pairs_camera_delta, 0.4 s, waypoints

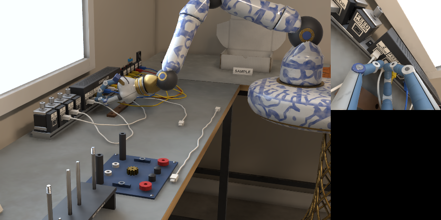R -227 -45 1672, -92 22 33, 14 -59 79, 4, tips 0 -13 146, 1 1 141, -9 11 145. Base. Camera 527, 2 -95 -31

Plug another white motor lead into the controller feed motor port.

position x=-4 y=-2 z=+1 rotation rx=+0.6 ry=-0.4 rz=-0.1 grip=-4 thumb thumb_x=+0 thumb_y=+14 thumb_z=-7 index index_x=-7 index_y=-4 index_z=-4 middle middle_x=+16 middle_y=-15 middle_z=-11 | base forward=+0 left=+0 turn_left=+0.0
